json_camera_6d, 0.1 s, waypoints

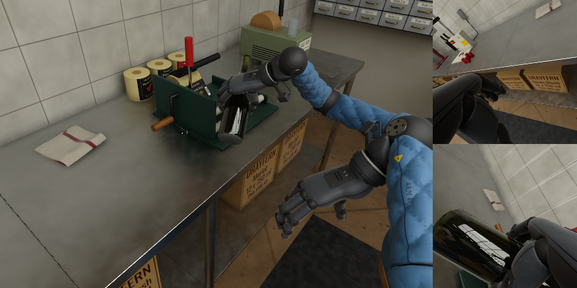R 59 -107 887, -13 56 82, -97 -23 0, 63, tips 16 6 123, 27 85 124, 6 85 124, -16 85 121. L 184 140 576, -2 79 61, 100 -4 8, 96, tips 17 13 122, 29 -106 123, 6 -107 125, -18 -107 121. Camera 646, 2 -79 -61
{"right": {"position": [0.059, -0.107, 0.887], "rotation": [-0.186, 0.799, -0.572, -0.974, -0.228, -0.002], "gripper": 0.063, "thumb": [0.016, 0.006, 0.123], "index": [0.027, 0.085, 0.124], "middle": [0.006, 0.085, 0.124], "ring": [-0.016, 0.085, 0.121]}, "left": {"position": [0.184, 0.140, 0.576], "rotation": [-0.093, -0.609, 0.788, 0.996, -0.043, 0.084], "gripper": 0.096, "thumb": [0.017, 0.013, 0.122], "index": [0.029, -0.106, 0.123], "middle": [0.006, -0.107, 0.125], "ring": [-0.018, -0.107, 0.121]}}

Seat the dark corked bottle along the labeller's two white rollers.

{"right": {"position": [0.097, -0.145, 0.941], "rotation": [-0.382, 0.664, -0.642, -0.923, -0.309, 0.229], "gripper": 0.048, "thumb": [0.017, 0.038, 0.119], "index": [0.025, 0.067, 0.123], "middle": [0.006, 0.075, 0.123], "ring": [-0.016, 0.080, 0.121]}, "left": {"position": [0.183, 0.140, 0.575], "rotation": [-0.093, -0.610, 0.787, 0.996, -0.042, 0.085], "gripper": 0.096, "thumb": [0.017, 0.013, 0.122], "index": [0.029, -0.106, 0.123], "middle": [0.006, -0.107, 0.125], "ring": [-0.018, -0.107, 0.121]}}
